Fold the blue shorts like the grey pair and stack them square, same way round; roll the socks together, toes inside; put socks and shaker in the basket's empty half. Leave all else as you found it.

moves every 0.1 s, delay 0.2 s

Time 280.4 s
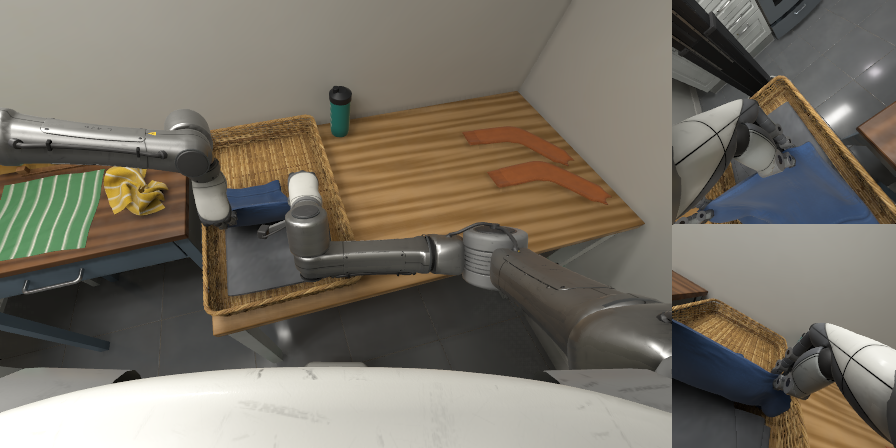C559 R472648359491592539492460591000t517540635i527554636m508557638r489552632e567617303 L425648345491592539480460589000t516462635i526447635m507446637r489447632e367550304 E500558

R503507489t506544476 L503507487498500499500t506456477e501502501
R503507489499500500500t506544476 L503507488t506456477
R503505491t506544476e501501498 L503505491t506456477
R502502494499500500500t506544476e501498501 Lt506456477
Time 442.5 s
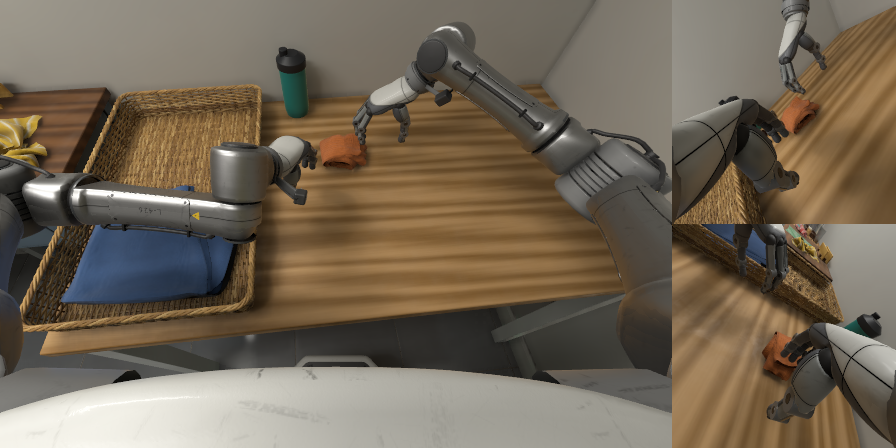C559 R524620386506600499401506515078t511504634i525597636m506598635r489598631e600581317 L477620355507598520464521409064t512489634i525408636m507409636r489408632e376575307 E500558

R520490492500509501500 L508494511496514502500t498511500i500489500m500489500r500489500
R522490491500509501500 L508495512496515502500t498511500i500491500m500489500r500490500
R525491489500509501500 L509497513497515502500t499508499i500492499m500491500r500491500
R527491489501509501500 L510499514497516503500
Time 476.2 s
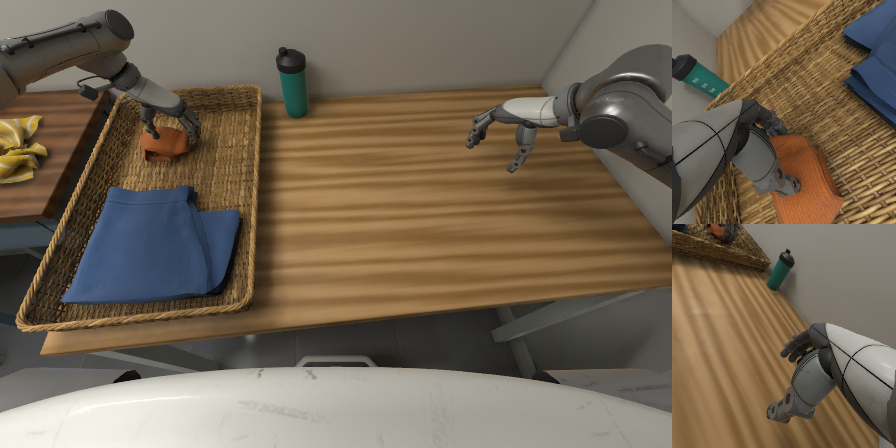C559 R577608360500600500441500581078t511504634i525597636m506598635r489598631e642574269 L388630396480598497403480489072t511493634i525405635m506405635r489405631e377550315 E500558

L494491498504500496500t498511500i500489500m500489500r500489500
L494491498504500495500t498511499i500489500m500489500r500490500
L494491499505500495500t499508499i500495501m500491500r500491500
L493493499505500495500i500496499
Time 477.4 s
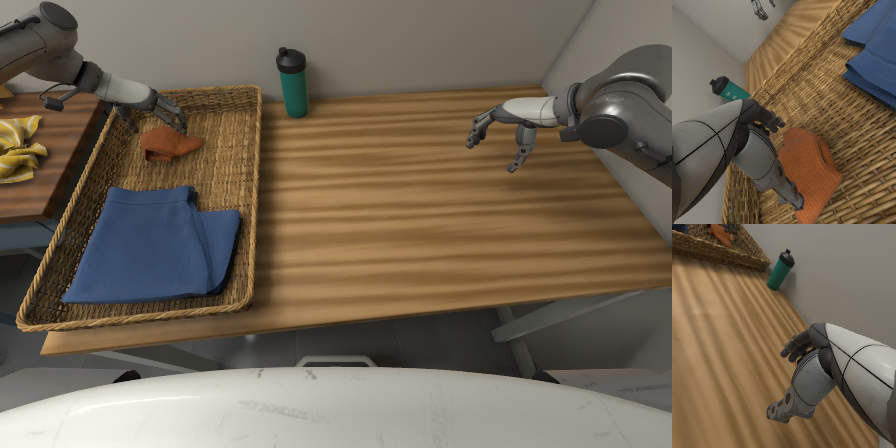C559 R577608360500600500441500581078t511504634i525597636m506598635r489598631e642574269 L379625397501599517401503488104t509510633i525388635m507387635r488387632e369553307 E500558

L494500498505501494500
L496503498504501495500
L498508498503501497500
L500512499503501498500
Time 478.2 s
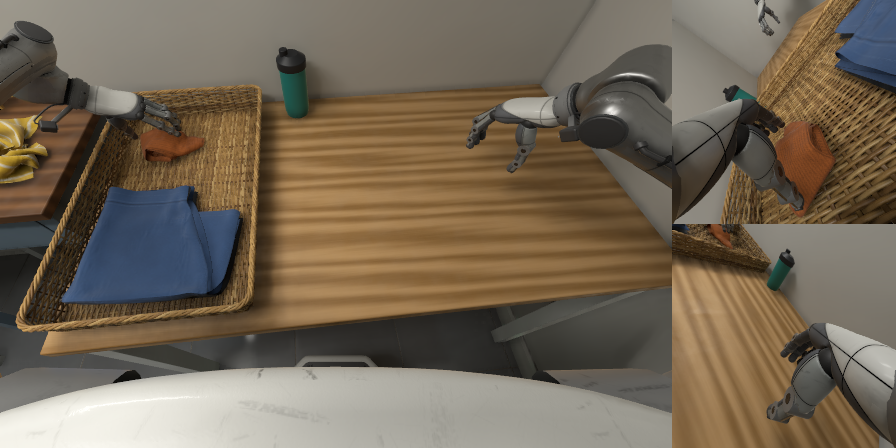C559 R577608360500600500441500581078t511504634i525597636m506598635r489598631e642574269 L376631397514595527402517492104t509510633i525388635m507387635r488387632e371561307 E500558

hold
hold
hold
hold
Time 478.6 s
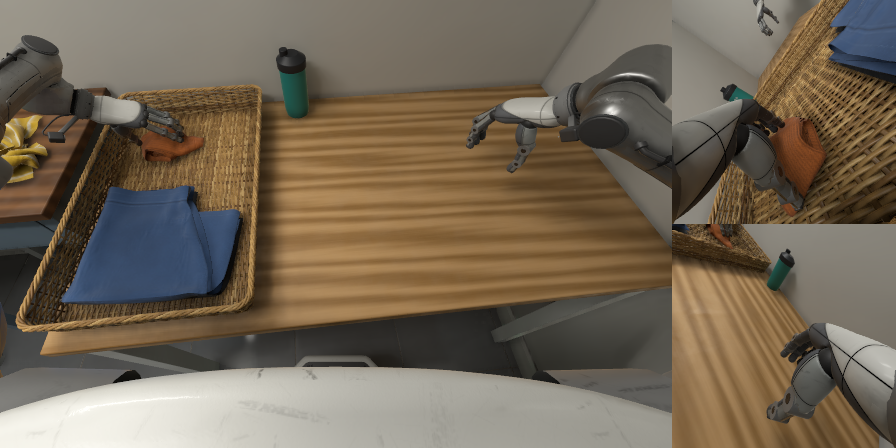C559 R577608360500600500441500581078t511504634i525597636m506598635r489598631e642574269 L376634397515595529402518493104t509510633i525388635m507387635r488387632e373563309 E500558

hold
hold
L502498498
hold
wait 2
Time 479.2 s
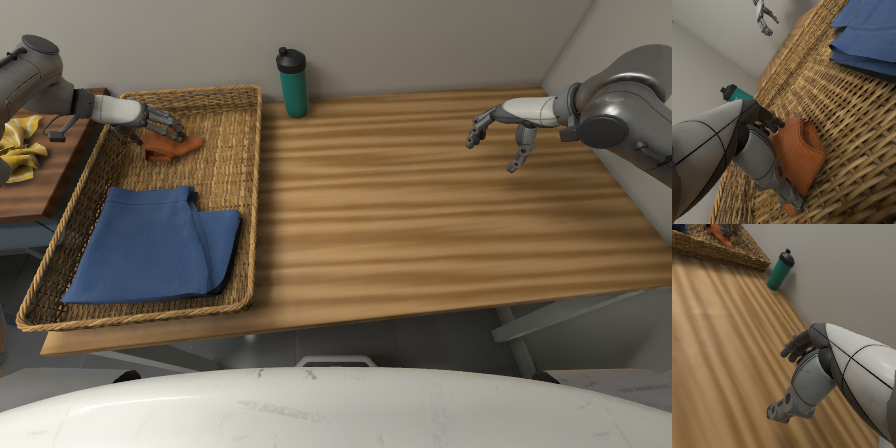C559 R577608360500600500441500581078t511504634i525597636m506598635r489598631e642574269 L376634397515595528402518493104t509510633i525388635m507387635r488387632e373563308 E500558

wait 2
Lt501495501i500504501m500503500r500503500
Lt501492501i500508501m500506500r500506500
L501498499499500499500t502489500i500510500m500510500r500509500
Lt502489500i500510500m500511500r500510500
Lt502490500i500510499m500511500r500511500
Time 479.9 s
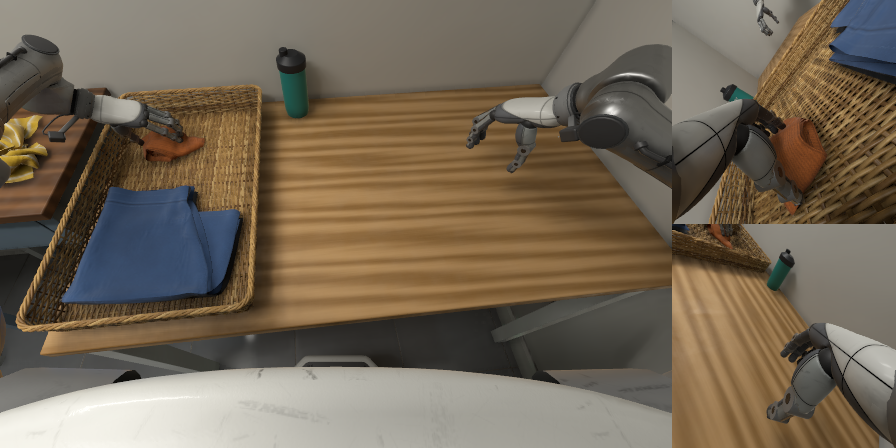C559 R577608360500600500441500581078t511504634i525597636m506598635r489598631e642574270 L376634397516595528402518492091t510502634i525396636m506393635r488393632e374563309 E500558

L501498498499501500500t502490500i500510500m500511500r500511500
Lt502490500i500511500m500511500r500511500
L501498498499500500500t502489500i500511500m500511500r500511500
L501499498499500500500t502490500i500511500m500511500r500511500
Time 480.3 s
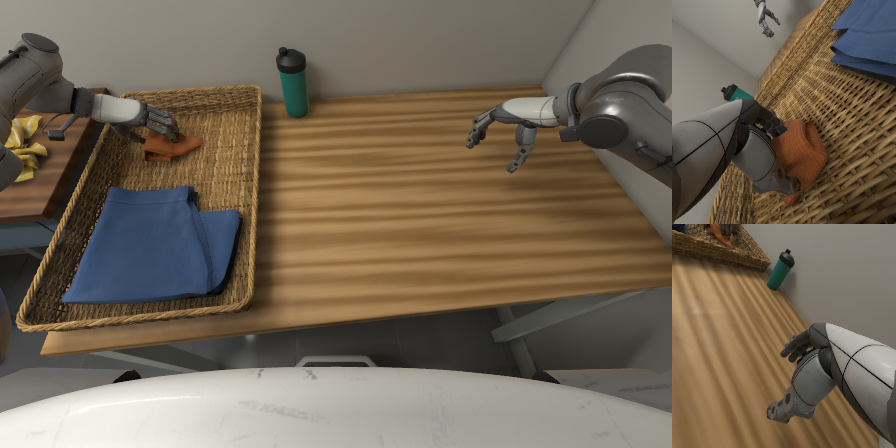C559 R577608360500600500441500581078t511504634i525597636m506598635r489598631e642574270 L376634397517595527402519493065t512489634i525408635m506407635r489407632e376563312 E500558

L502498498499500499500t502491500i500511500m500511500r500511500
Lt501491500i500507500m500511500r500511500
L501498497499500500500t501493500i500505500m500505500r500506500
L501498498t500498500i500504500m500504500r500504500
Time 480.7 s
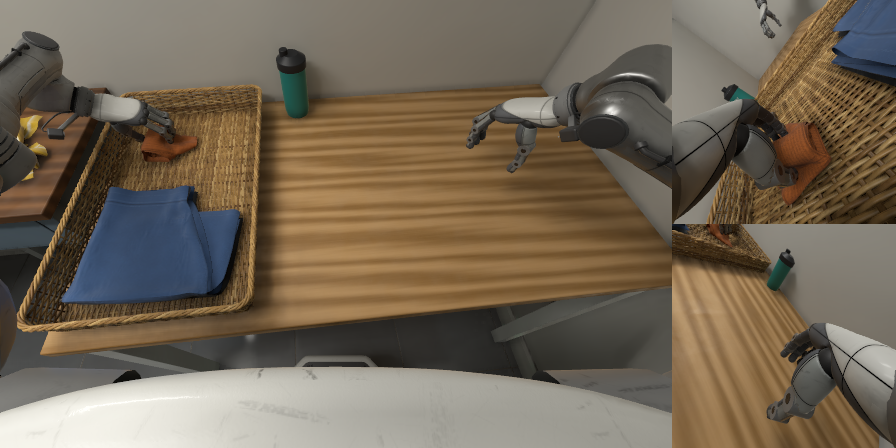C559 R577608360500600500441500581078t511504634i525597636m506598635r489598631e642574269 L376634398517595525402520493041t514478634i525421636m506421635r489421632e379563314 E500558

L502498498499500499500t500498500
L504498497499501499500t500496499i500504499m500503499r500504500e514508509
L502498497t501488498i499507499m500504499r500506500e507513501
L500498497499500500500t501483496i499510498m500506499e505513498
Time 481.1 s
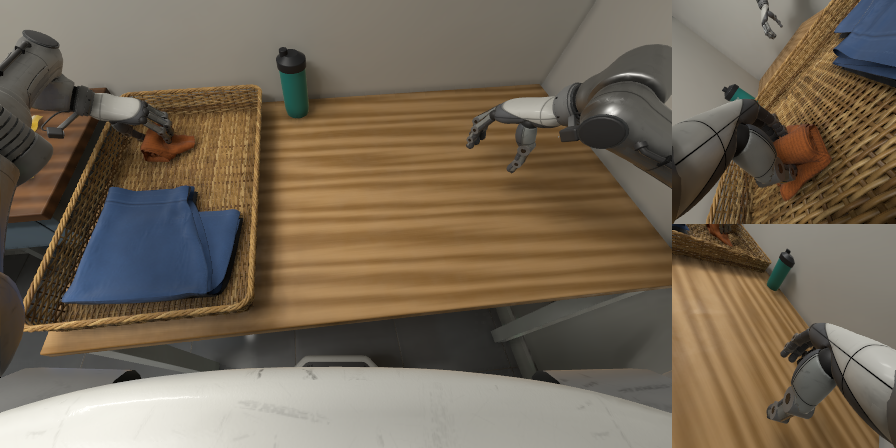C559 R577608360500600500441500581078t511504634i525597636m506598635r489598631e642574269 L376633398519595524402521493033t514475634i525425635m506425635r489425632e384564317 E500558

L500497496t501486497m500505499r500504500e504509502
L502498496499499500500t500493499m500504500r500504500e504506503
Lt499499500i500503500r500504500e502503502
Lt499501501i500501500
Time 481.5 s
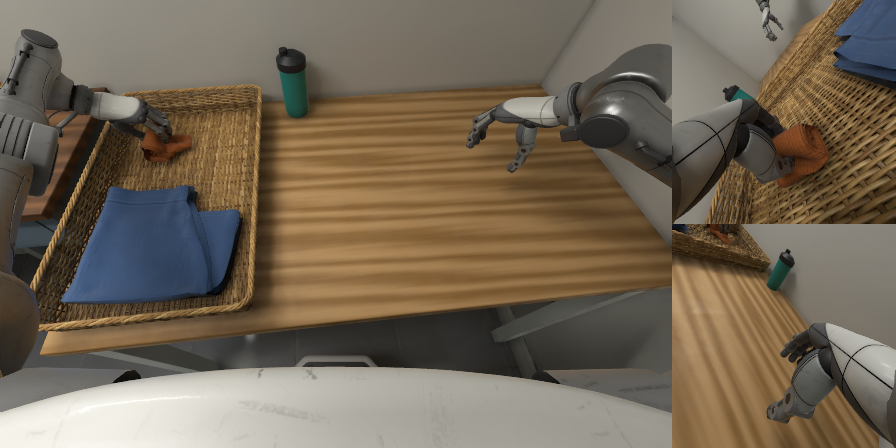C559 R577608360500600500441500581078t511504634i525597636m506598635r489598631e642574269 L376633397519595523403521493016t516463632i524431634m506430634r489431632e386568317 E500558

Lt499501501m500502500r500503499
L501498496500500500500t499501501e497504499
Lt499501500r500503500e496507497
hold
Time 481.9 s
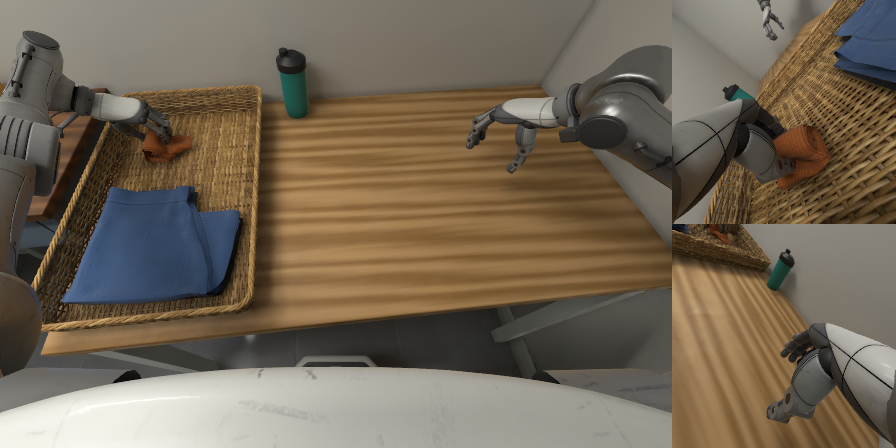C559 R577608360500600500441500581078t511504634i525597636m506598635r489598631e642574269 L376633397519596522403521492019t516467634i524431635m506431635r489434631e385568317 E500558

L502498496500500500500
Li501501500
hold
L502498498500500500500t500500501
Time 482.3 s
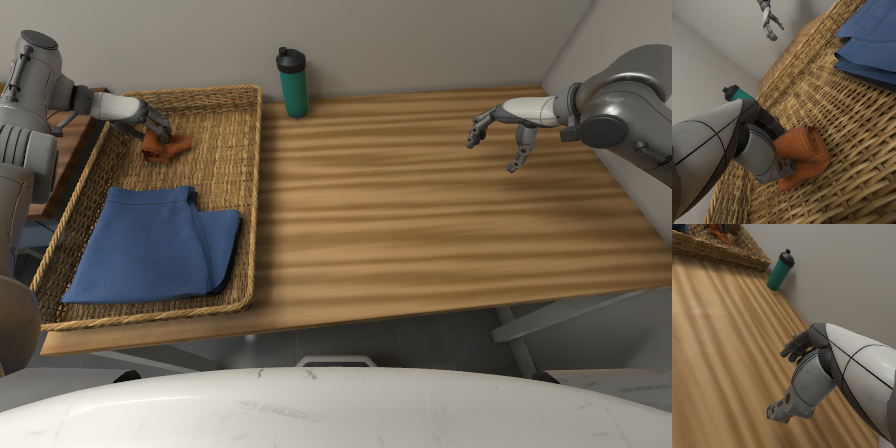C559 R577608360500600500441500581078t511504634i525597636m506598635r489598631e642574269 L376633397519596522403521492021t515469634i524432635m506432635r489436632e384571315 E500558

hold
L502498497
Lr500501500
Lt500498499m500501500
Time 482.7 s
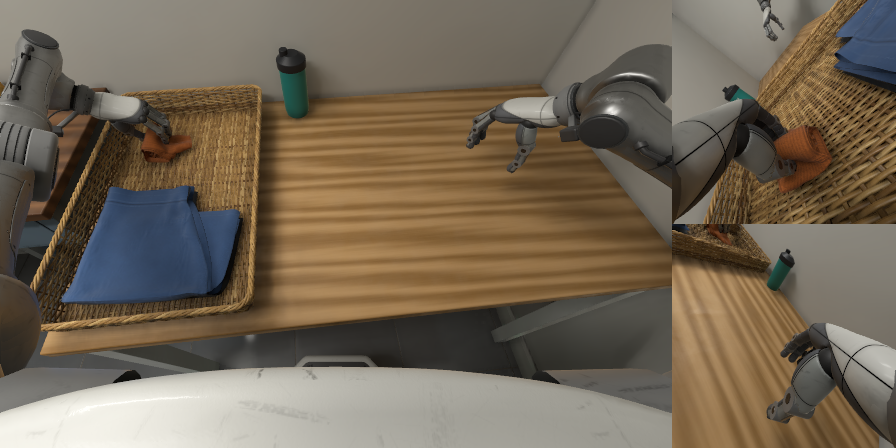C559 R577608360500600500441500581078t511504634i525597636m506598635r489598631e642574269 L376633397519596522403521493022t515470635i525432635m506432635r489436632e384569316 E500558

hold
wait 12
L501494498498500502500
L502490498497500505500
L504486498496500506500
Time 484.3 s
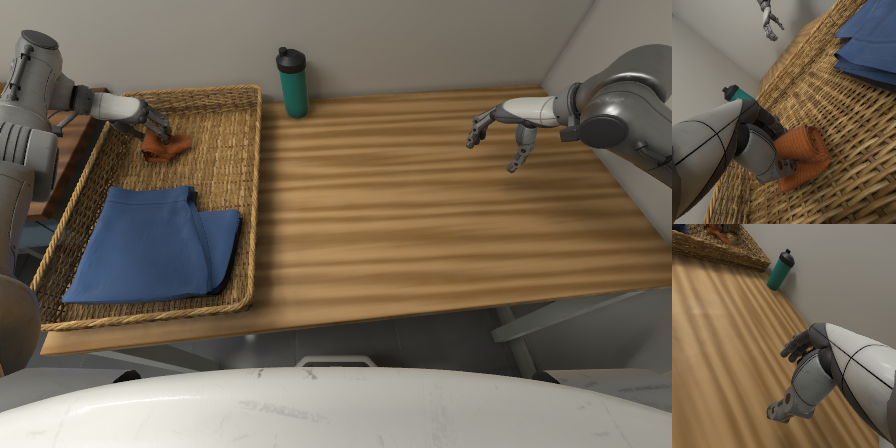C559 R577608360500600500441500581078t511504634i525597636m506598635r489598631e642574269 L376633397519596521403521492021t515469634i525432635m506432635r489437632e385569316 E500558

L503487496495500507500
L503486498494500508500
L503488498494499509500
L502488499495499510500
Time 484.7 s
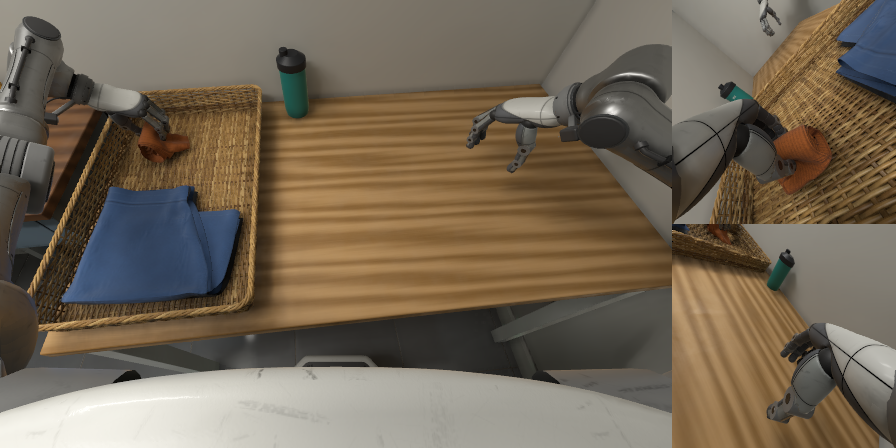C559 R577608360500600500441500581078t511504634i525597636m506598635r489598631e642574270 L377628397510598515401511491021t515469634i525432635m506432635r489437632e382572313 E500558

L501489498497499511500
L500489498497499512500
L500491498497499513500
L500491499497500513500
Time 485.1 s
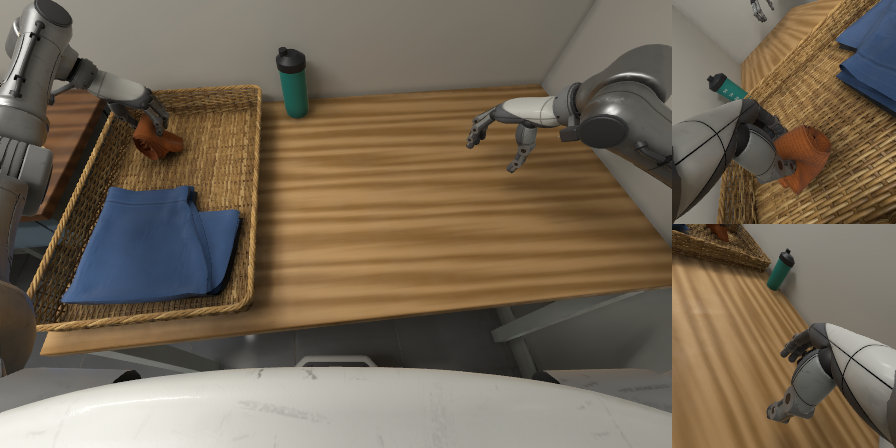C559 R577608360500600500441500581078t511504634i525597636m506598635r489598631e642574269 L376624397494600508401495490021t515469634i525432635m506432635r489437632e380573311 E500558

L499493499496499512500
L498495499496499512500
L499497499497500513500
L499497499497500513500
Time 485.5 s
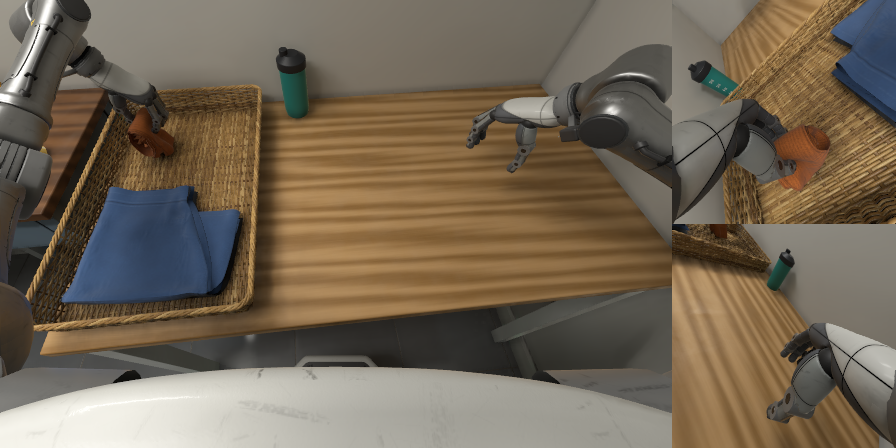C559 R577608360500600500441500581078t511504634i525597636m506598635r489598631e642574269 L375621397476597502403476489021t515469634i525432635m506432635r489437632e381572312 E500558

L499498499497499512500
L499499499498500512500
L499499498498500511500
L498499498498500510500
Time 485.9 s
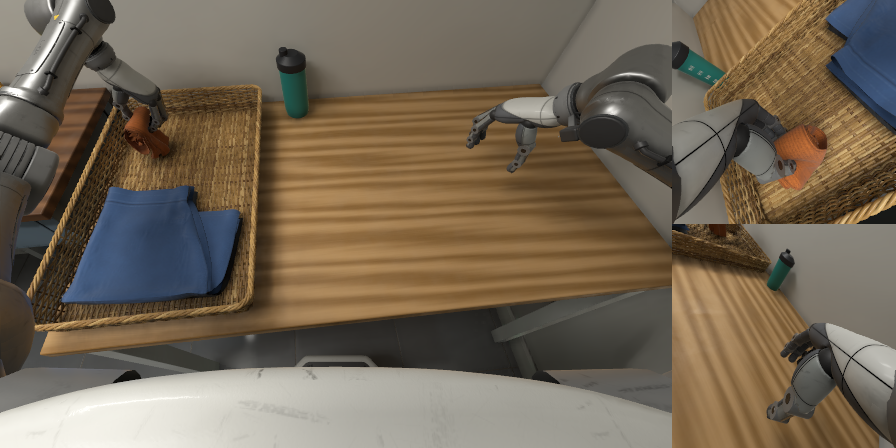C559 R577608360500600500441500581078t511504634i525597636m506598635r489598631e642574269 L373620396458591498410458490020t515469634i525432635m506432635r489437632e382571314 E500558

L498499498498500509500
L498500499499500508500
L499500499499500507500
hold
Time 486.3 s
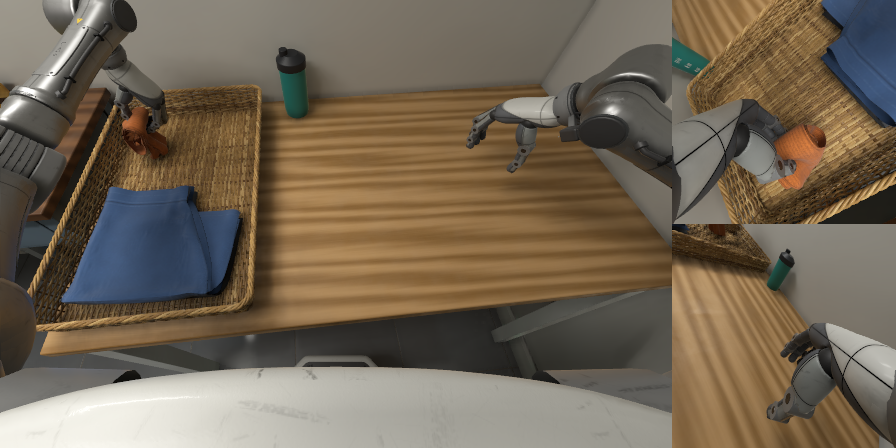C559 R577608360500600500441500581078t511504634i525597636m506598635r489598631e642574269 L372620396446584495416446492020t515469634i525432635m506432635r489437632e384572314 E500558

L500498498500500502500
hold
hold
hold
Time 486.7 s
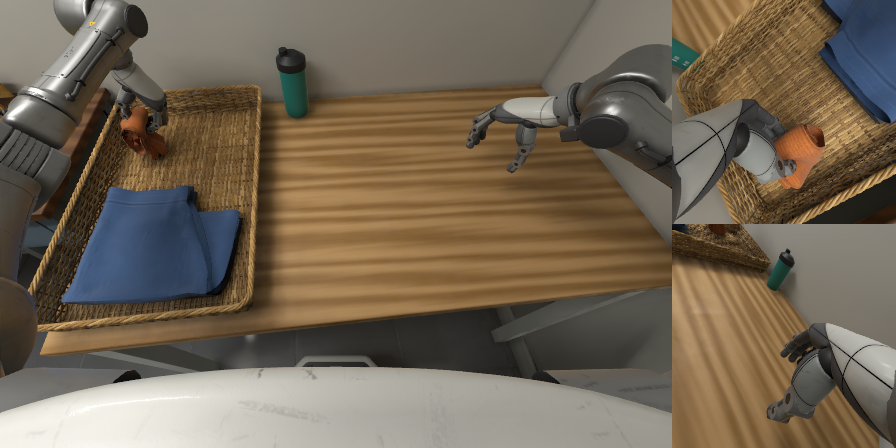C559 R577608360500600500441500581078t511504634i525597636m506598635r489598631e642574269 L372620396441581494420441492020t515469634i525432635m506432635r489437632e384572314 E500558

hold
L500500499
L499500499
L499500499
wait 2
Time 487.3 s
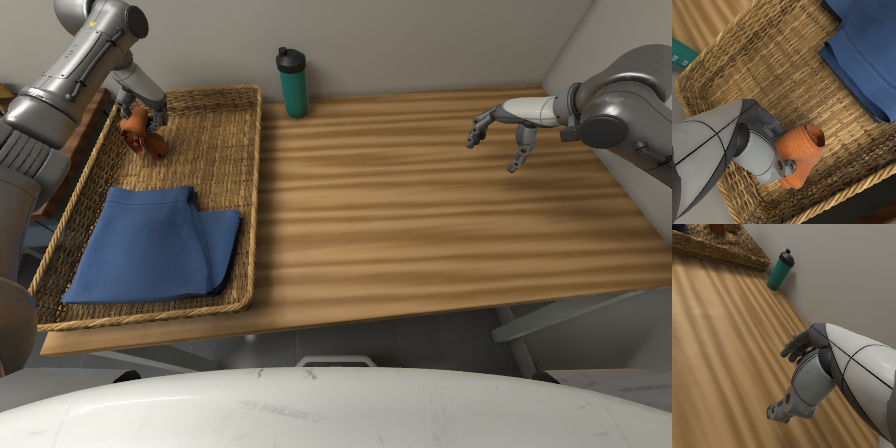C559 R577608360500600500441500581078t511504634i525597636m506598635r489598631e642574269 L371620396441581494420441492020t515469634i525432635m506432635r489437632e384572315 E500558

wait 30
L500499498500500501500
L500499498500500502500
L500499499500500502500
L500500499499500502500
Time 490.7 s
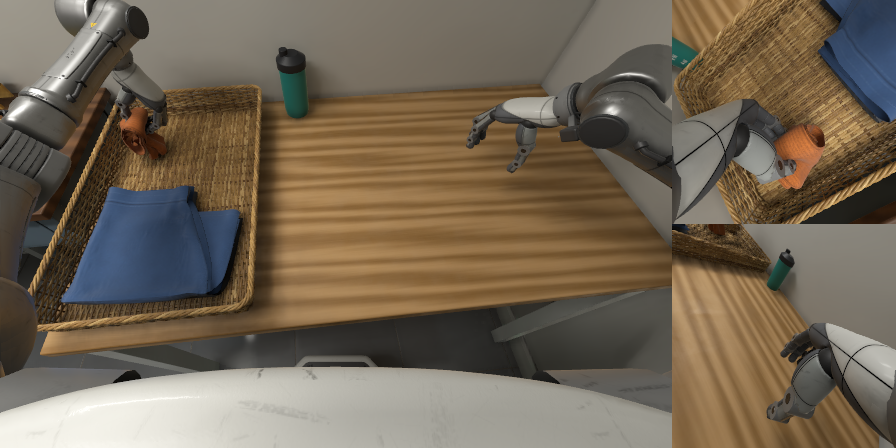C559 R577608360500600500441500581078t511504634i525597636m506598635r489598631e642574269 L371620396440580494421440492020t515469634i525432635m506432635r489437632e384572315 E500558

L501500498499500502500
L501499498500500503500
L500499499500500503500
L500499499500500503500
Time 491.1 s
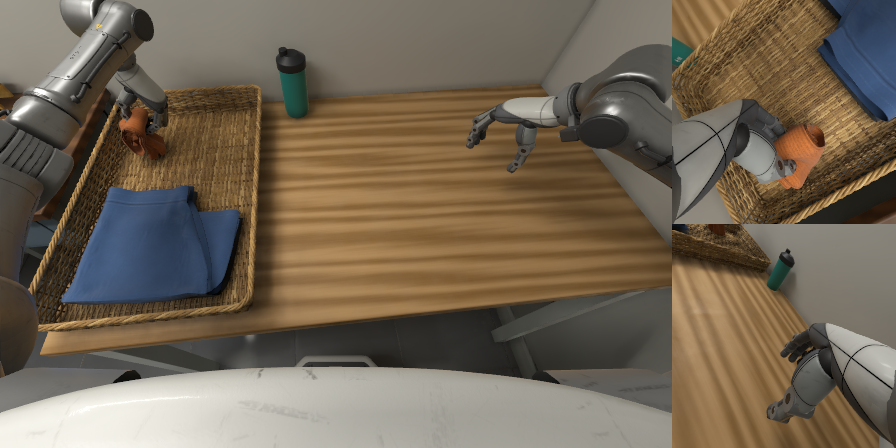C559 R577608360500600500441500581078t511504634i525597636m506598635r489598631e642574269 L371620396437578494423437493020t515469634i525432635m506432635r489437632e384572315 E500558

L500500499500500503500
L500500498500500503500
L501500498500500503500
L501499498500500503500
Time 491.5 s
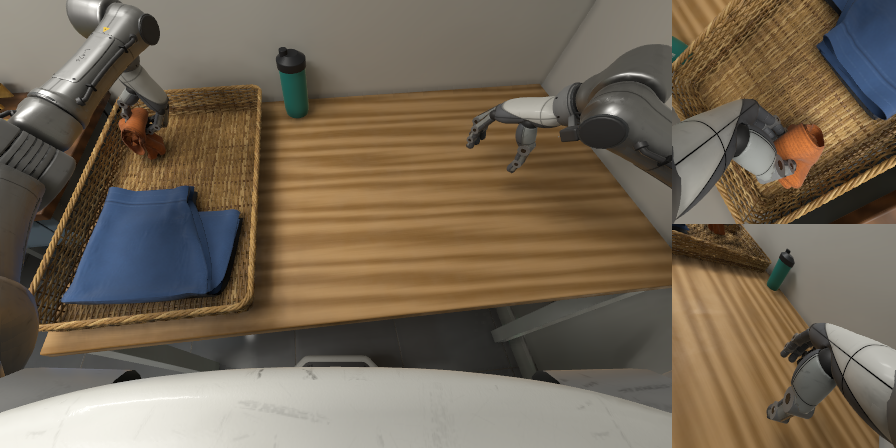C559 R577608360500600500441500581078t511504634i525597636m506598635r489598631e642574269 L371620396434575493425434493020t515469634i525432635m506432635r489437632e385572315 E500558

L500500499500500503500
L500500499500500503500
L500500499499500504500
L500500498499500504500
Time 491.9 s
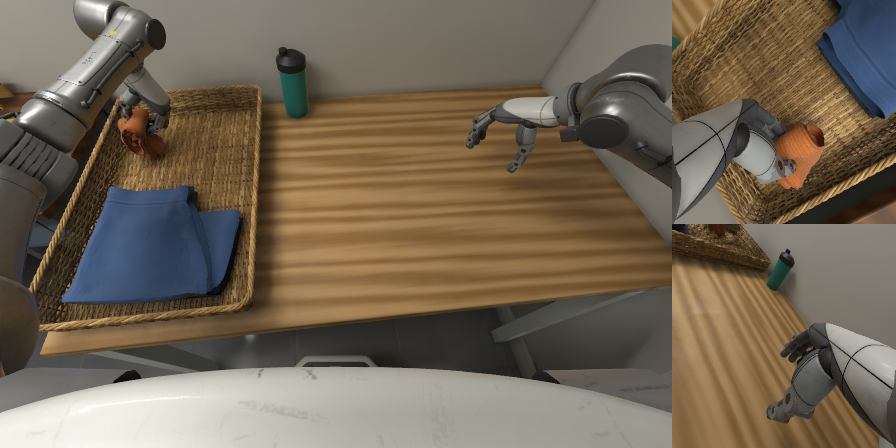C559 R577608360500600500441500581078t511504634i525597636m506598635r489598631e642574269 L371621396431572493428430493020t515469634i525432635m506432635r489437632e385573315 E500558

L501500498500500504500
L501500499500500503500
L500500499500500504500
L500500499500500504500
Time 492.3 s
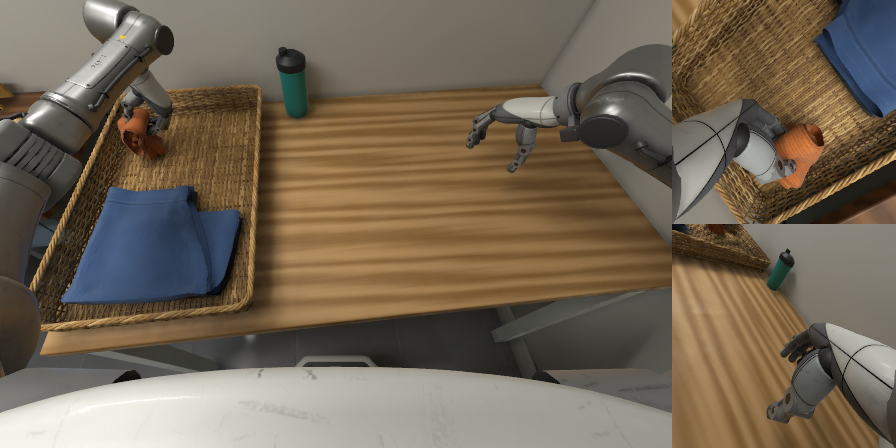C559 R577608360500600500441500581078t511504634i525597636m506598635r489598631e642574269 L371621396427568493432427493020t515469634i525432635m506432635r489437632e386573316 E500558

L500500498500500504500
L500500498500500504500
L501501499499500504500
L503503499499500503500
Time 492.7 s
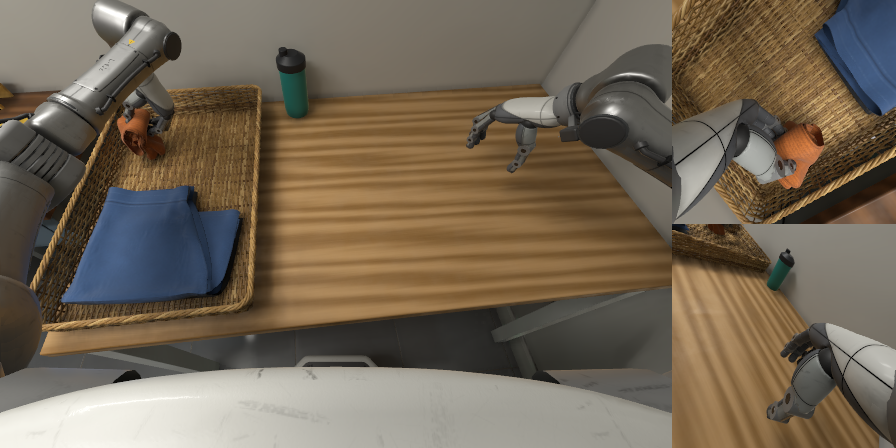C559 R577608360500600500441500581078t511504634i525597636m506598635r489598631e642574269 L371621396423563493437423494020t515469634i525432635m506432635r489437632e387574316 E500558

L506504499500500503500
L508506499
L510506500500500502500
L510505499
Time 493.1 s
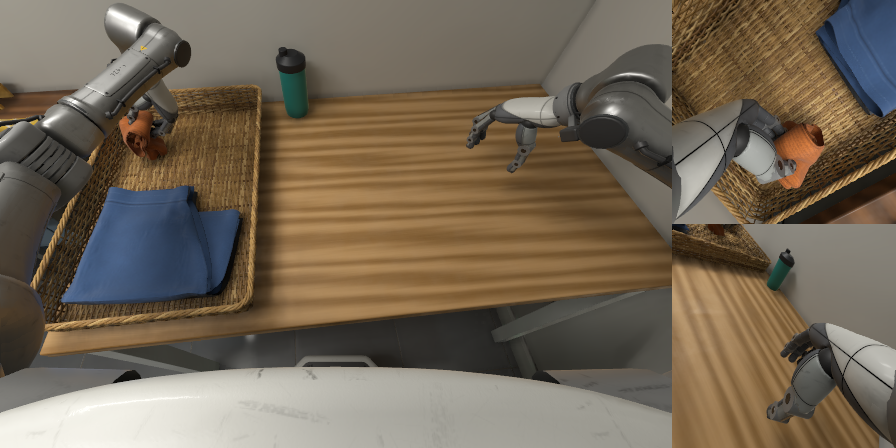C559 R577608360500600500441500581078t511504634i525597636m506598635r489598631e642574269 L373623396420560492440420494020t515469634i525432635m506432635r489437632e389575317 E500558

L510503499
L510503499
L511503499
L510503499500500499500
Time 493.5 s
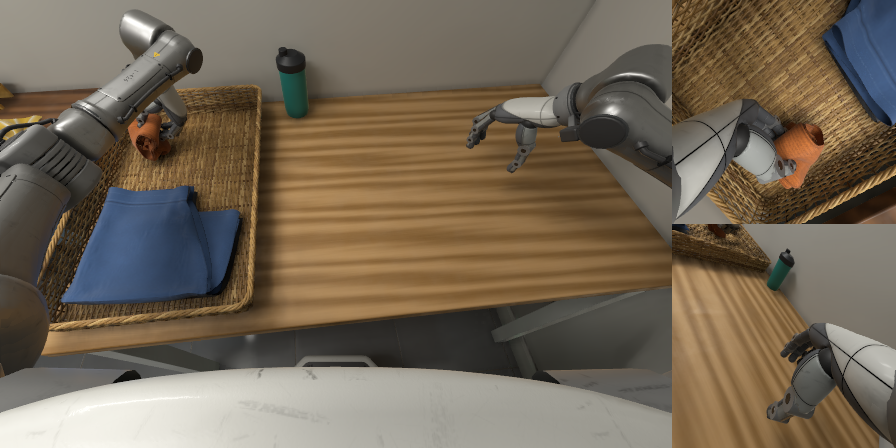C559 R577608360500600500441500581078t511504634i525597636m506598635r489598631e642574269 L378625397420559492441419494020t515469634i525432635m506432635r489437632e391577317 E500558

L509502500500500497500
L509503500500500496500
L510503499501500496500
L509503499501500497500
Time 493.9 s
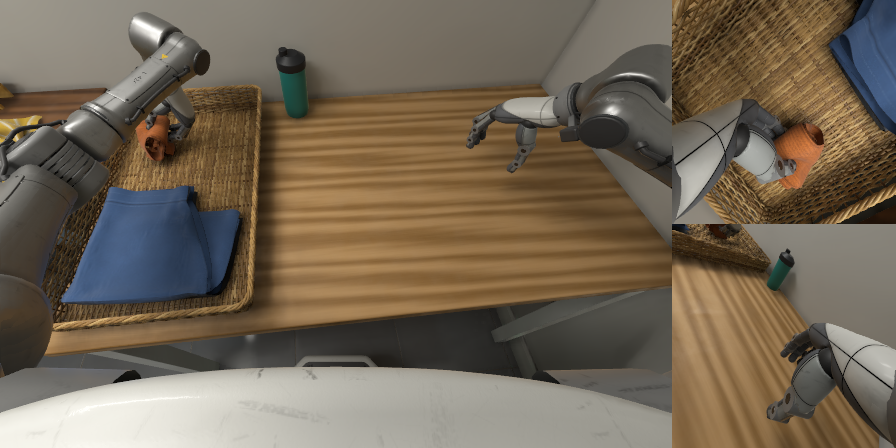C559 R577608360500600500441500581078t511504634i525597636m506598635r489598631e642574269 L382627397422561492439421494020t515469634i525432635m506432635r489437632e393578318 E500558

L508503499500500497500
L506503499500500496500
L505502499501500496500
L504502499501500497500
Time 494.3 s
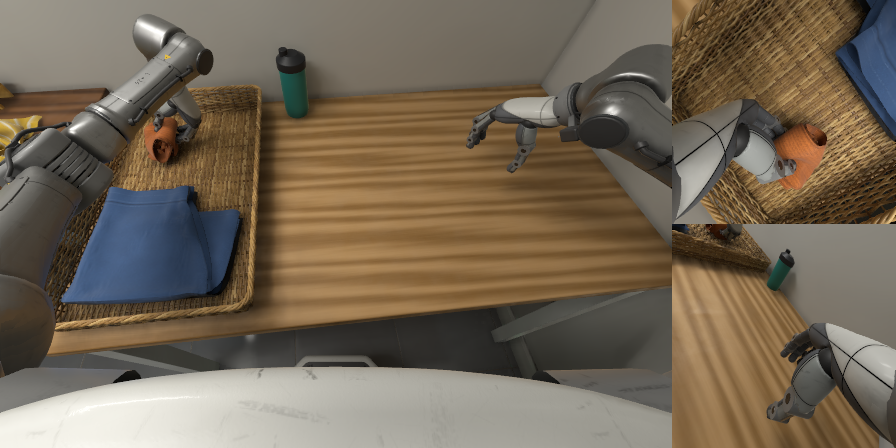C559 R577608360500600500441500581078t511504634i525597636m506598635r489598631e642574269 L386628397425565492435424494020t515469634i525432635m506432635r489437632e393579318 E500558

L503502499500500497500
L503501499500500497500
L503500499500500497500
L502501499500500497500
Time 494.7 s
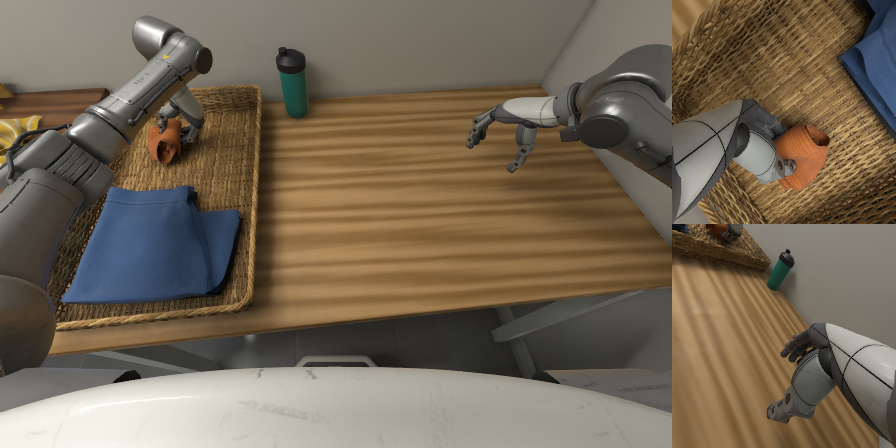C559 R577608360500600500441500581078t511504634i525597636m506598635r489598631e642574269 L387630397428569493432427493020t515469634i525432635m506432635r489437632e393579318 E500558

L502501499501499497500
L502500499501500497500
L501500499500500497500
L500500499500500497500
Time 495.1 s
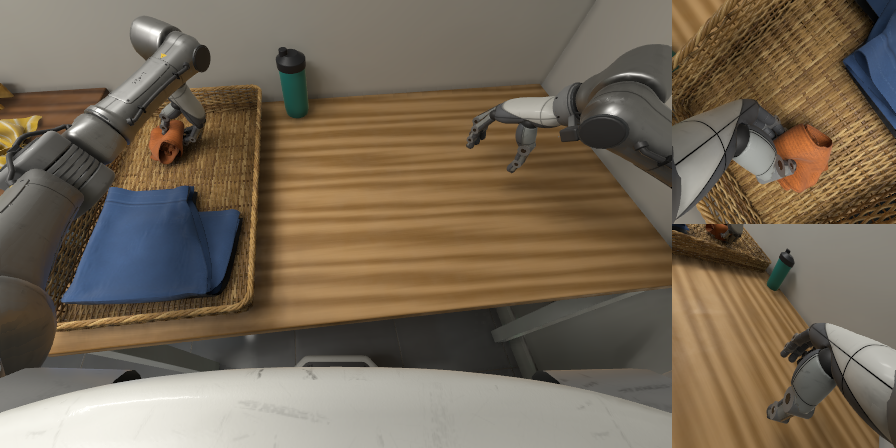C559 R577608360500600500441500581078t511504634i525597636m506598635r489598631e642574269 L389630397431572493429430493020t515469634i525432635m506432635r489437632e393580317 E500558

hold
L500499498500500498500
L500499498
hold
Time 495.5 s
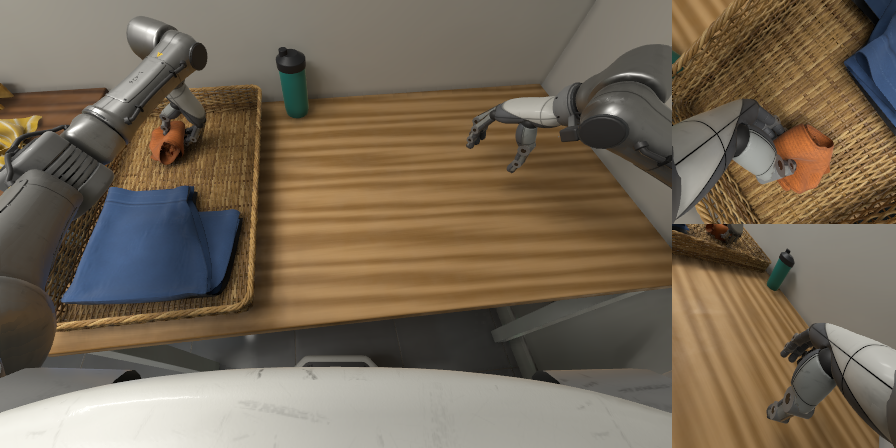C559 R577608360500600500441500581078t511504634i525597636m506598635r489598631e642574269 L389631398433574493426433493020t515469634i525432635m506432635r489437632e393580317 E500558

hold
hold
L500499499
L501501499501500499500t500502501i500498501m500498501r500497500
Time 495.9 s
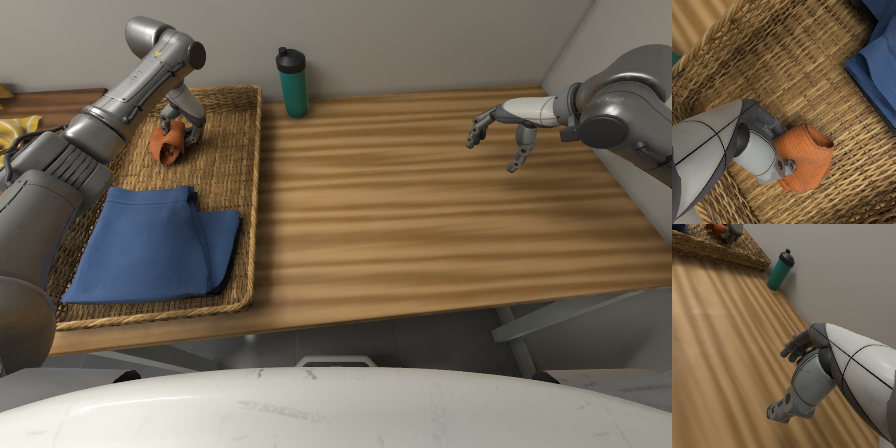C559 R577608360500600500441500581078t511504634i525597636m506598635r489598631e642574269 L389631397433574493426433493020t515469634i525432635m506432635r489437632e393580317 E500558

L503503499501500497500t498513501i500486502m500486502r500483502
L504503499501500495500t496524500i500474501m500478501r500470501
L504502499501500495500t496526499i500473499m500476500r500467499
L502500498501500495500m500481499
L502500498501500495500i500489499m500488499r500490498
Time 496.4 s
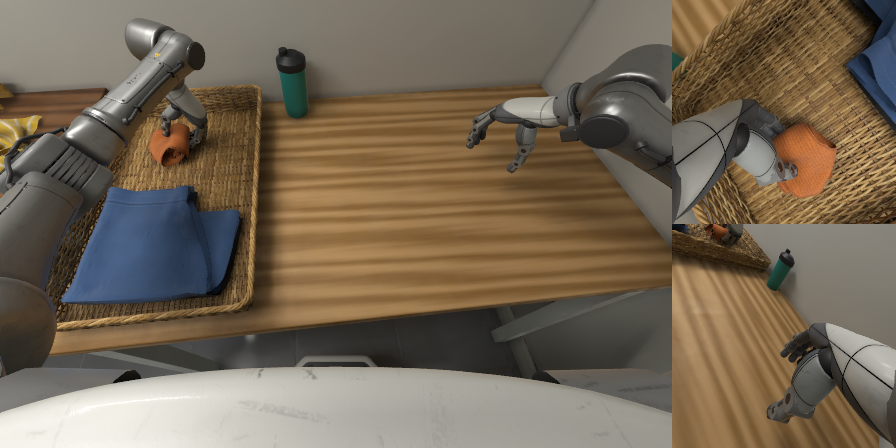C559 R577608360500600500441500581078t511504634i525597636m506598635r489598631e642574269 L391632398437577494423437492054t513485635i525413637m506416637r489415634e393581317 E500558

L502501498501500495500i500490499m500493499
L502502499500500495500i500491499m500494499
L501502499500500495500i500490499
L502502498500500495500i500490499m500496500
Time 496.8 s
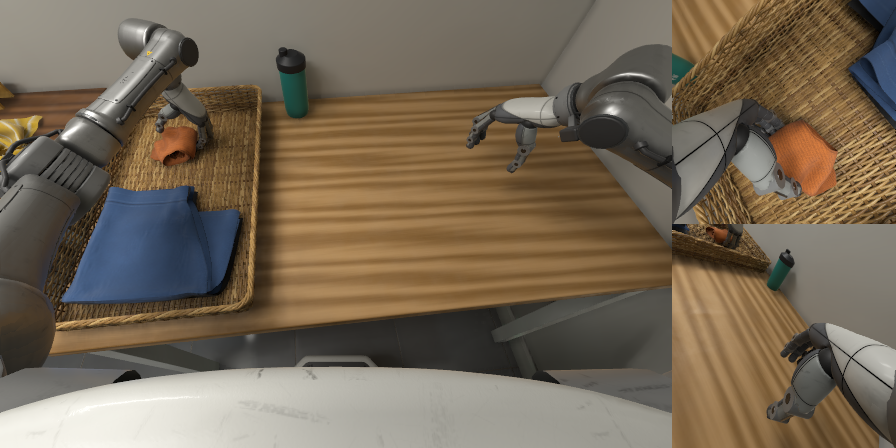C559 R577608360500600500441500581078t511504634i525597636m506598635r489598631e642574270 L392632398443582495419442491078t511498634i525405635m506402635r489400631e391581316 E500558

L502501498500500496500i500490499e499498500
L503501498500500496500m500497500
L503501498501500495500i500491499m500498500
L503501498501500495500m500501500
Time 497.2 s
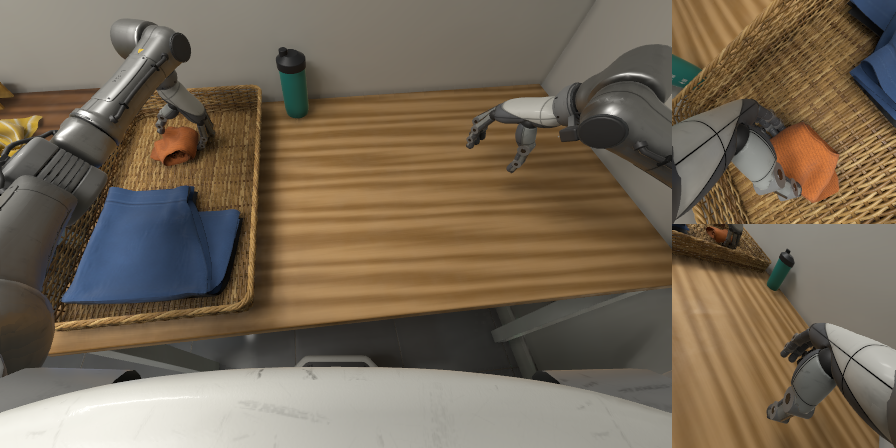C559 R577608360500600500441500581078t511504634i525597636m506598635r489598631e642574270 L393632398448585495415448491082t511498634i524401635m506399635r489400631e390580316 E500558

L502501498500500495500i501493499
L502500499500500495500m500502500
L503499499501500496500i501496499
L503499498501500496500i500499500
